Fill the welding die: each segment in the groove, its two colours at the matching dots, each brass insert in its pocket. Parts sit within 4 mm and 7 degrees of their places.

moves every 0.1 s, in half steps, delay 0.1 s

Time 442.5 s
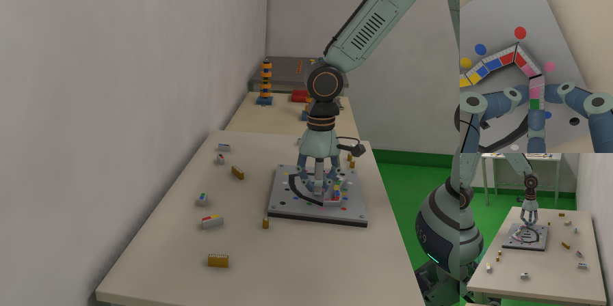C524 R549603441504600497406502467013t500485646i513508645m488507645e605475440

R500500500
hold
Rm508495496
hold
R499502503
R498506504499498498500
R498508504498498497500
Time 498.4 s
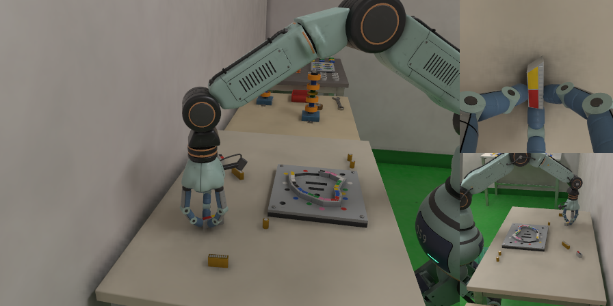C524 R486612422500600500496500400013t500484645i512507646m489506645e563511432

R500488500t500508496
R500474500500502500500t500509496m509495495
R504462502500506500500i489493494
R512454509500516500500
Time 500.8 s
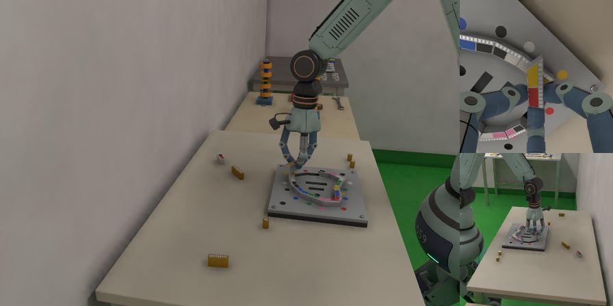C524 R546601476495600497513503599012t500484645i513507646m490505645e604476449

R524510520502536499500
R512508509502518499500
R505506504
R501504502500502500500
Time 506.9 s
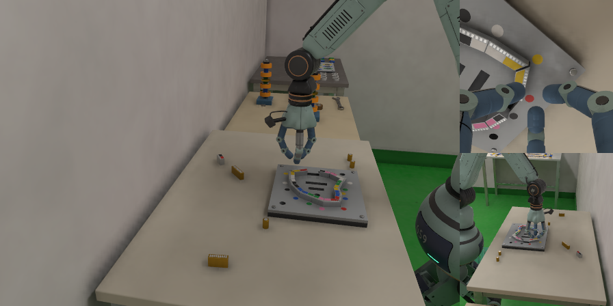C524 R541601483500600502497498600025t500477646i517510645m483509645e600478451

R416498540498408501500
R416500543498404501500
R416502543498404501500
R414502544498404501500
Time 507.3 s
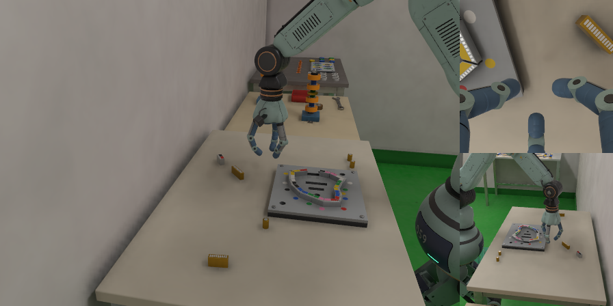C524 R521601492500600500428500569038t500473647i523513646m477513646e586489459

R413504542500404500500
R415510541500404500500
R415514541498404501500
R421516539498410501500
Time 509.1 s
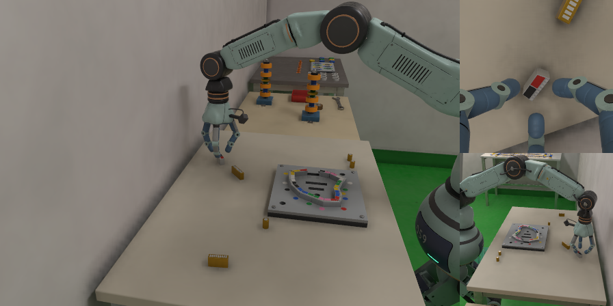C524 R490608507500600500407500463038t500473647i523513647m476513646e565517471

R498526497500508500500
R499518498t500506500i495497500m505497500
R500510500t500503500i498499500m501499500
R500504500t500506498i493496497m507496497
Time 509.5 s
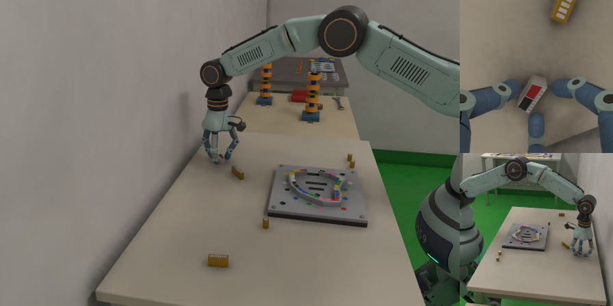C524 R490613506500600500405500468032t500477647i521512647m479512646e564519471

Rt500505500i496498500m504498500
hold
Rt500503501
Rt500499500i497498500m503498500
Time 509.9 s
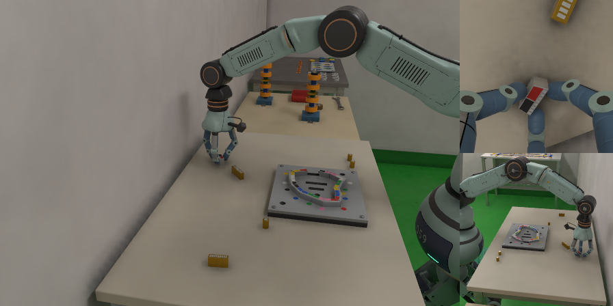C524 R490613506500600500405500468024t500481647i517510647m482510646e564519471

Rt500502499i498499499m501499499
Rt500507497i493495496m507496496
Rt500512495i487493493m512493493
Rt500513494i486491492m514491492
R500494500t500513494i490492494m510492495
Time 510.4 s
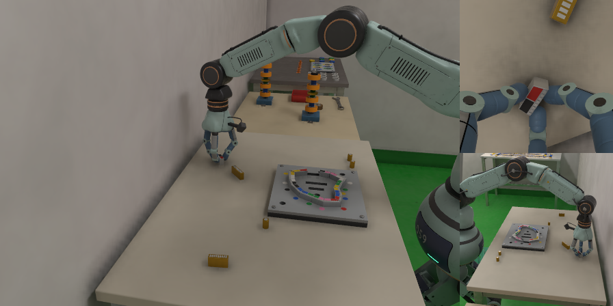C524 R490613506500600500405500468013t500482646i509508643m490509643e564519471

R500488500i492492495m508492495
R502472499m506493496
R505460497500504500500
R516454492500516500500
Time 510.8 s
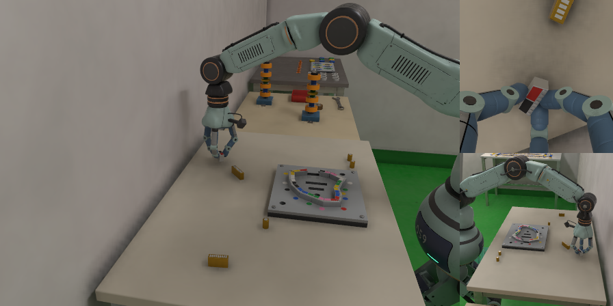C524 R490608506500600500405500469010t500482646i507508643m493508642e565516470

R532456487501530497500
R555470478501550497500
R575482470501568497500
R588490464500578496500
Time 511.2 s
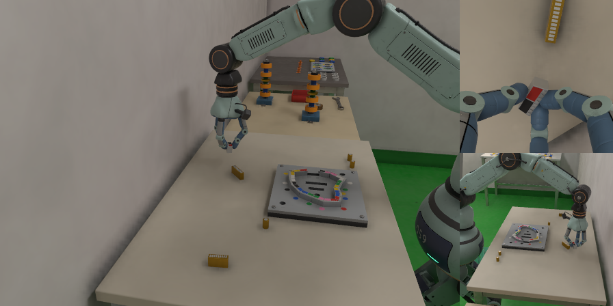C524 R501601501501600500400501504010t500482646i507508643m493508642e573503466

R593496464498584497500
R593500464498586497500
R596500462497588495500
R596500462497586495500
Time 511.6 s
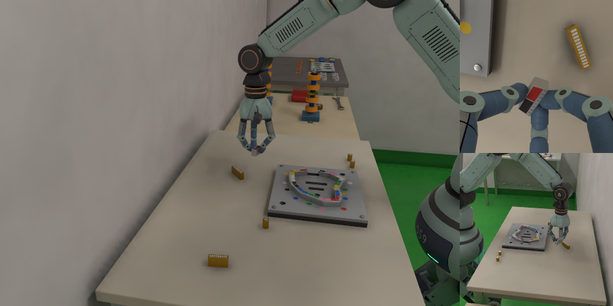C524 R519600494502600498417502556010t500482646i507508643m493508642e582492462

R596500462498588497500
R593500461496588498500
R592502462496584498500
R588504464496580498500
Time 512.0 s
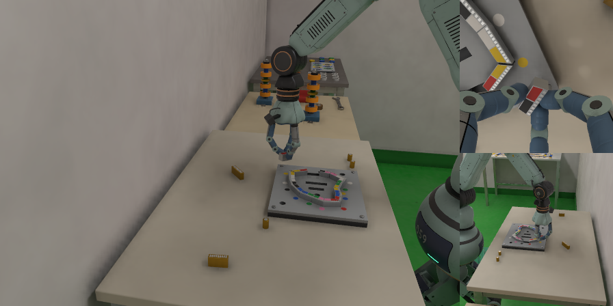C524 R542601485500600494476506597010t500482646i507508643m493508642e598480455

R577506469496570498500
R559510478496552498500
R535510488499532498500
R516508492499518498500
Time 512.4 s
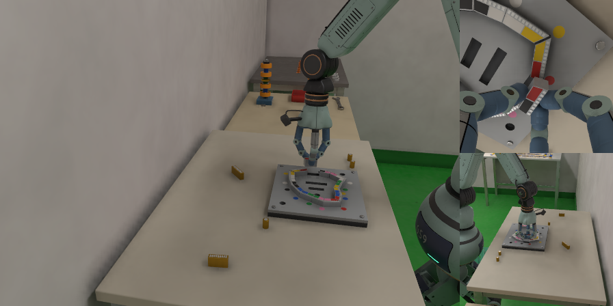C524 R555603480498600493516508598010t500482646i507508643m493508642e605476451

R505506497
hold
hold
hold
R500500500
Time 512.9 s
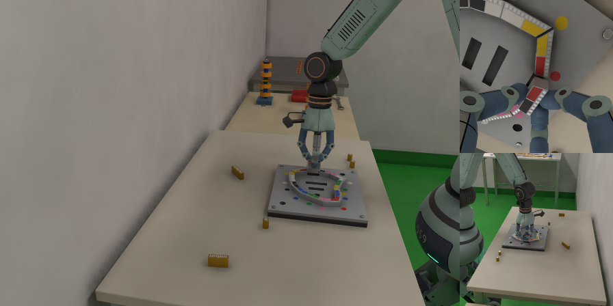C524 R556603480498600492518508598010t500482646i507508643m493508642e605476452

R500502500
R499504503498498501500
R499508503
R499508503
R501508502
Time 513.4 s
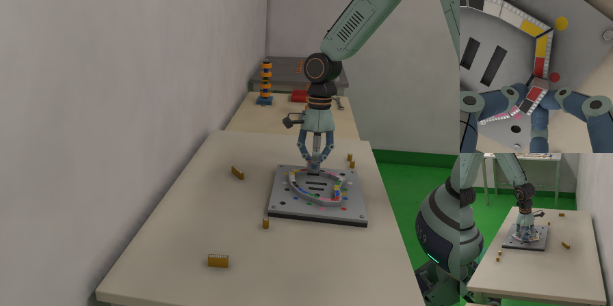C524 R555605480498600491517509598010t500482646i507508643m493508642e604476452

R500506500
R500506500
R500508500
R499508498
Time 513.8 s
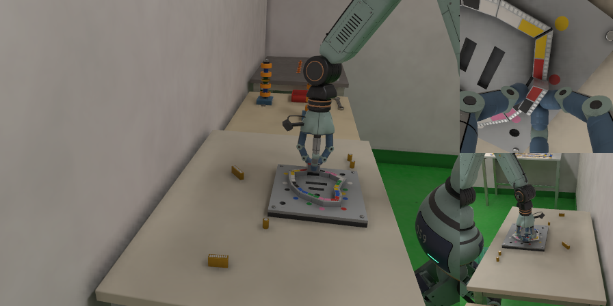C524 R556606480498600491517509598010t500482646i507508643m493508642e603477453

R500508496
R500508496
R501508497
R500508500
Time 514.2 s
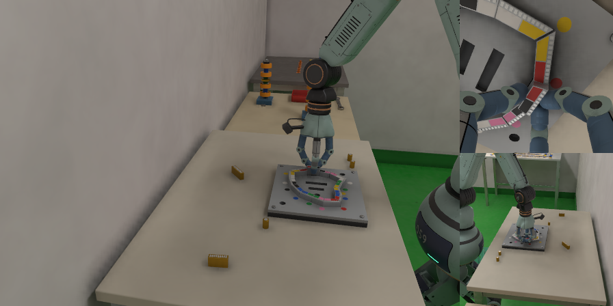C524 R555608480498600491517509598010t500482646i507508643m493508642e602478454

R500508500
R500506500
R500506500
hold
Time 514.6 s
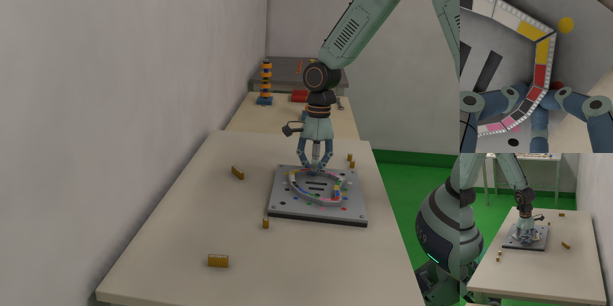C524 R555610480498600492517509598010t500482646i507508643m493508642e600478454

hold
Rt500510496i496494497m504494497
Rt500504499i498498499m502498499
Rt500499500i501500500m499500500
Rt500497500i503502500m497502500
Rt500495499i504502500m496502500
Rt500493500i511504502m489504502
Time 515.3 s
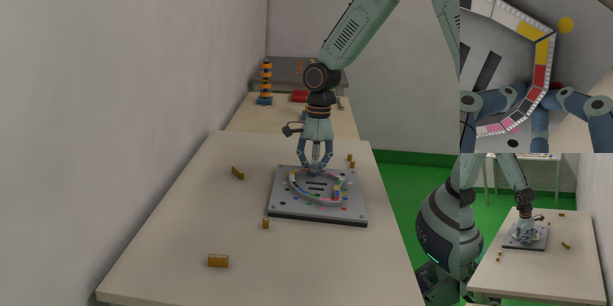C524 R555610480498600491517509598016t500479646i509510643m491510642e600479454

Rt500492500i512503503m489503503
Ri511503503m490502503
Rt500499501i511502504m491502504
R500500500i510503504m491502504
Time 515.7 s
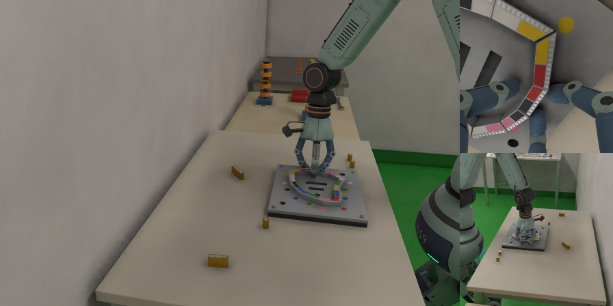C524 R555610480498600492517509598031t500472646i518512644m482511644e601478454

R499496503i510503504m491503504
R502484503t500501500i509503503m491503503
R505472504t500506500i500499502m501499502
R522464512502502499500i494497499m506497499
